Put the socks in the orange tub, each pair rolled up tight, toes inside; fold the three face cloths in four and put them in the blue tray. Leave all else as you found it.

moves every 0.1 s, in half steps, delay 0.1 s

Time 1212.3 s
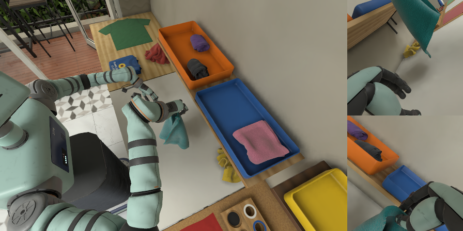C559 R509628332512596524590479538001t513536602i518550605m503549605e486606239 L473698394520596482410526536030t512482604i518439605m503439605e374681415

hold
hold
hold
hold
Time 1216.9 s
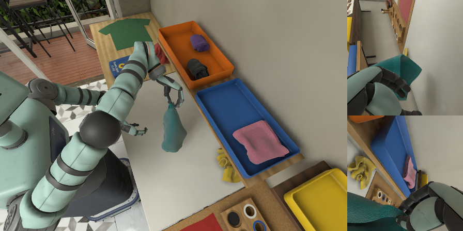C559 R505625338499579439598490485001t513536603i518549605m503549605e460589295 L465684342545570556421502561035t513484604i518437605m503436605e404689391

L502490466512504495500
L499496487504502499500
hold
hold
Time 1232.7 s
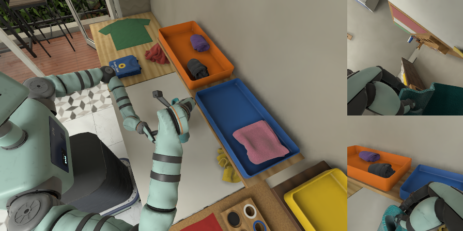C559 R510623338467578553588507546000t514536603i517549605m504548605e488614235 L498682332598482510490500600000t513465603i517454604m504454604e417658408

R496498496483514499500 L466478480497492524500
R499498496483516499500 L466480480496492525500
R499498496483516502500 L466480480496492525500
R499500496483514502500 L467478479496492525500e519476494
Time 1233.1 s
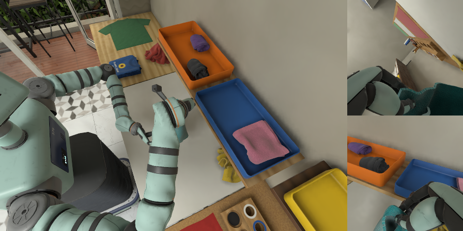C559 R511624337471584546593512536000t514536603i518549605m504548605e487609238 L491679329599499516484501599000t513465603i517454604m504455604e418655409

R499500496483514499500 L467480479496490525500t502483493e520476490
R499500496483514499500 L467480479496490525500e520480487
R499498496483514502500 L468474477496492525500
R500498494483514505500 L471468477495492527500m500506497
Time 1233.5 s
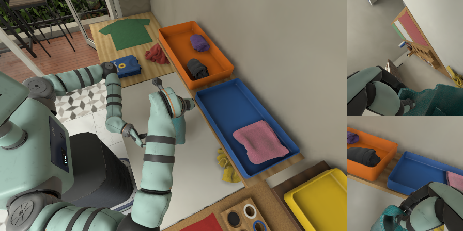C559 R511625336475589538596517524000t513536603i518549605m504549605e486603242 L484676324596519522477500597000t513465603i517453604m504455604e421650407

R500498494483514502500 L471466477495492527500t502483492i500513495
R500500494483512502500 L471468477495492527500
R500498494481512503500 L471468477496492525500
R502498493483514505500 L473468476496494525500e527462476
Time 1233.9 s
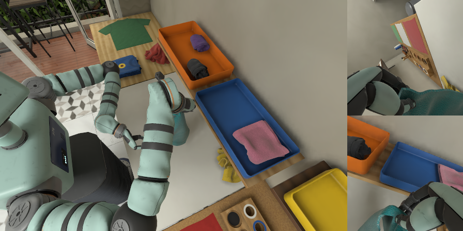C559 R512625334476593529597522511000t513536603i518549605m504549605e484599247 L478670320588538527472498596000t514465603i519454605m503455604e427645403

R499500493484514504500 L473468476495492527500t501482492
R499500493483512502500 L471468477495492527500
R500504492484512504500 L475468479495494527500
R502510490487512504500 L481470479495494527500
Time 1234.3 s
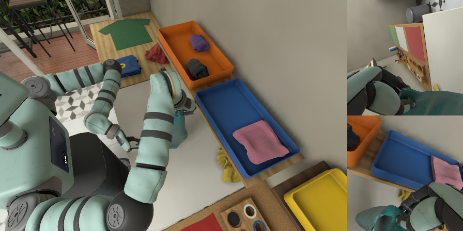C559 R513626332475595519597526499000t513536603i518549605m504549605e482595253 L472664315578555530467495594000t514465603i520454605m503455604e432637397

R503514492490512504500 L485472481493492525500
R503514492490512504500 L487474480493492525500
R502514490490512504500 L485472481493494525500
R502514490488512505500 L485472481493494525500
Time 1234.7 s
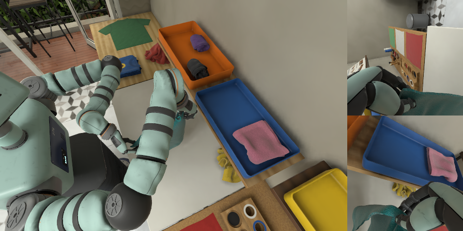C559 R514629330473595514595529487000t513536603i518549605m504549605e482594256 L468659311564571531464492593000t514464603i520454605m503455604e436627392

R502514490488512505500 L485472481493494525500m501506498
R502514490490510504500 L485472481493494525500
R502520490491508505500m500493497 L489476485493494525500
R500526492491506505500 L495480488492494524500
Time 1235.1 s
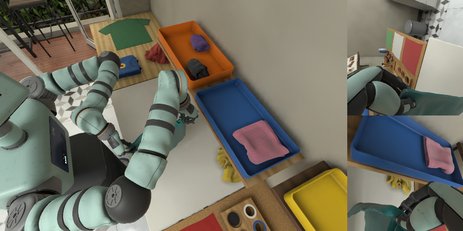C559 R515633328471595508592531477000t513536603i518549605m504549605e481594259 L465654306547583530461489591000t514465604i520455605m504455604e437619388

R502528493493506504500 L498484489489494524500m500506497
R502528493493506504500 L499484490489494524500
R502528493493504504500 L498482491492496524500
R500528494493504504500 L498482491493496522500
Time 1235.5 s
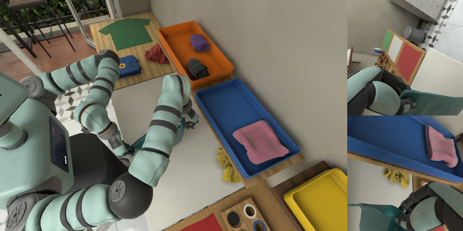C559 R515640326467594504590533470000t513536603i517549605m503549605e482596261 L464651304529592525459488590000t514465604i520455605m504455604e437616386

R499526493493506504500 L499482490490494522500
R500524492493506504500 L498484491492494521500
R500514494 L497490494495498513500
R499504499499500501500
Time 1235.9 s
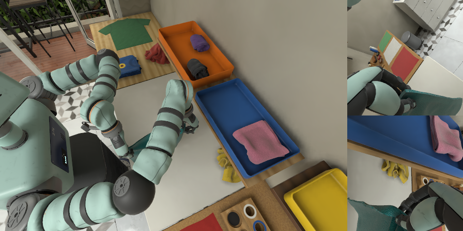C559 R516646324464593500587534465000t513536603i517549605m503549605e483598262 L463647302512597521458486590000t514465604i520455605m504456604e437614385

hold
R496496501
hold
hold
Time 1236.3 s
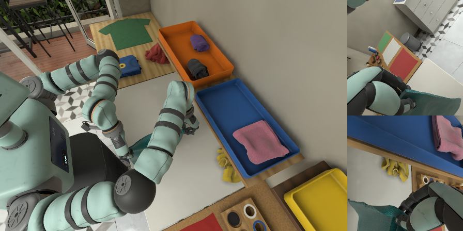C559 R516647324463593500587534465000t513536603i517549605m503549605e483599263 L463647301510597520458486590000t514465604i520455605m504456604e438615384

hold
hold
hold
hold
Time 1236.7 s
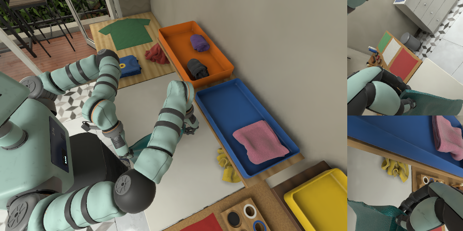C559 R516647324463593500587534465000t513536603i517549605m503549605e483599263 L463647301510597520458486590000t514465604i520455605m504456604e438615384

hold
hold
hold
hold
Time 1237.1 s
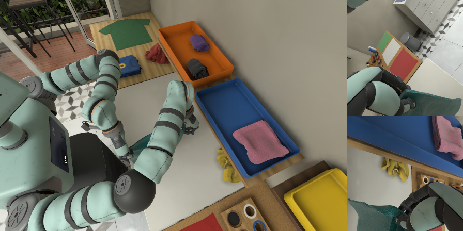C559 R516647324463593500587534465000t513536603i517549605m503549605e483599263 L463647301510597520458486590000t514465604i520455605m504456604e438615384

hold
hold
hold
hold
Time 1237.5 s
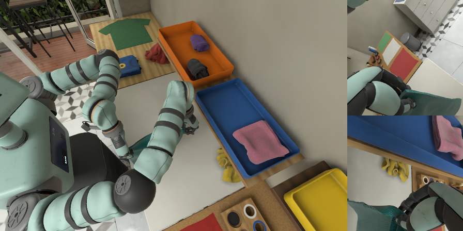C559 R516647324463593500587534465000t513536603i517549605m503549605e483599263 L463647301510597520458486590000t514465604i520455605m504456604e438615384

hold
hold
hold
hold
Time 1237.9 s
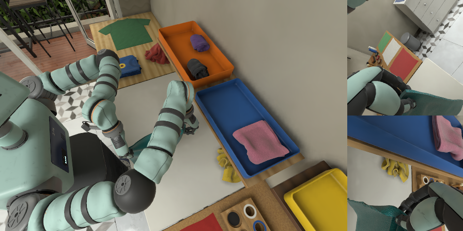C559 R516647324463593500587534465000t513536603i517549605m503549605e483599263 L463647301510597520458486590000t514465604i520455605m504456604e438615384

hold
hold
hold
hold
R497498497500502500500 L497498500
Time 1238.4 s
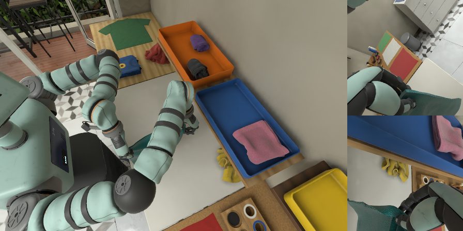C559 R516647324463593500587534465000t513536603i517549605m503549605e483599263 L463647301510597520458486590000t514465604i520455605m504456604e438615384

R499506493501512499500 L499506496500498503500
R502516487502520496500 L502514490498498504500
R504522483503524494500 L503518486497498506500
R504522483503526494500 L505518485497500506500
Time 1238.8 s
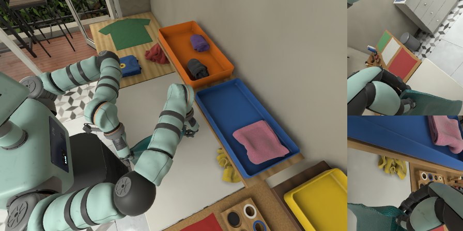C559 R517650323465594504584533457000t512536603i517549605m503549605e483599261 L464650300508598519457486589000t514465604i520455605m504456604e438616384

R502522485502526496500 L503516486497500506500
R501520486502524496500 L502516487497498506500e508528490
R501520486502526496500 L502516487497498506500
R501522486502524496500 L503516489
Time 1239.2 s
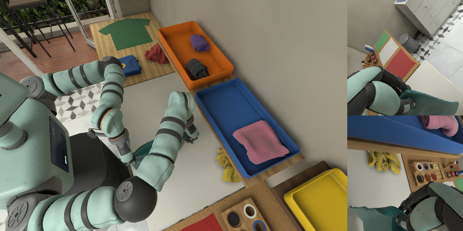C559 R518656319470595512575531442000t512536602i517549605m503549605e484599259 L465654297503598517457486589000t514465604i520455605m504456604e440620381

R497522497503514494500 L499518499498500504500
R492520510502506493500 L494520511497498506500
R488518516500502494500 L491520517
R488518519499500493500 L488518519497500503500
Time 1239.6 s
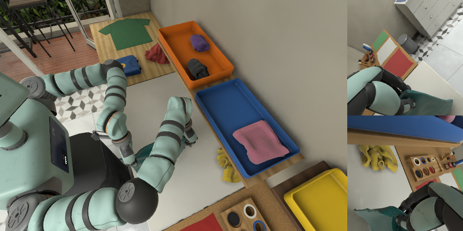C559 R518661320475596516570529435000t512536602i517549605m503549605e484600258 L465659297500599516457486589000t514465604i520455605m504456604e440624381

R485516525502500493500e505520517 L486514526
R482512530502498493500e503520521 L484512533497500500500
R481512533502496493500e499512525 L481512533
R480512534503496494500 L480510534499500499500
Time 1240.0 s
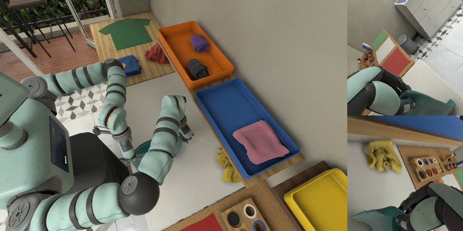C559 R515665325480597517572526436000t512536602i517549605m503549605e485603262 L463663303499599514457487590000t514465604i520455605m504456604e438628387

R480510534503494494500 L481510536499500499500
R482510530503496494500 L483510532497500500500
R489504518502498496500 L491504519
L495500507
